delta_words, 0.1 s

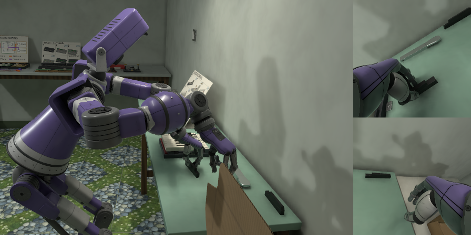R 158 442 826, 0 100 -1, 82 0 -57, 27, tips 15 26 125, 24 68 126, 6 68 125, -10 40 66. L 90 564 1104, 0 100 0, -94 0 -33, 10, tips 15 -34 124, 24 -60 125, 6 -59 125, -10 -40 66. Base. Camera 1415, 1 32 95, 100 -5 0

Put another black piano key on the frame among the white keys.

Rt500501500i500500499m500500500r500500499 L close 7t500498500i500505500m500502500r500500499
